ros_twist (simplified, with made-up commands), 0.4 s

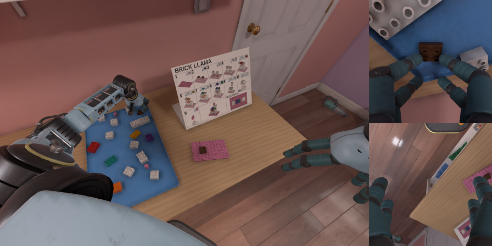R 361 -159 320, 0 0 -100, 0 100 0, 112, tips 19 -66 131, 19 66 131, -19 66 131, -19 -66 131. L 520 527 33, 31 14 -94, -42 91 0, 21, tips 19 19 131, 19 -19 131, -19 -19 131, -19 19 131. Base. Camera 120 37 643, 54 30 -79, 48 -88 0

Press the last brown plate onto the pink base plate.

right_twist: {linear: {x: -0.001, y: -0.001, z: 0.000}, angular: {x: 0.00, y: 0.00, z: 0.00}}
right_gripper: {position: 0.112}
right_thumb: {thumb_x: 0.000, thumb_y: 0.000, thumb_z: 0.000}
right_index: {index_x: 0.000, index_y: 0.000, index_z: 0.000}
right_middle: {middle_x: 0.000, middle_y: 0.000, middle_z: 0.000}
right_ring: {ring_x: 0.000, ring_y: 0.000, ring_z: 0.000}
left_twist: {linear: {x: -0.001, y: 0.001, z: -0.003}, angular: {x: -0.01, y: 0.01, z: 0.00}}
left_gripper: {position: 0.000}
left_thumb: {thumb_x: 0.000, thumb_y: -0.022, thumb_z: -0.007}
left_index: {index_x: 0.000, index_y: 0.025, index_z: -0.007}
left_middle: {middle_x: 0.000, middle_y: 0.028, middle_z: -0.008}
left_ring: {ring_x: 0.000, ring_y: -0.026, ring_z: -0.006}
cmd_vel: {linear: {x: 0.000, y: 0.000}, angular: {z: 0.000}}
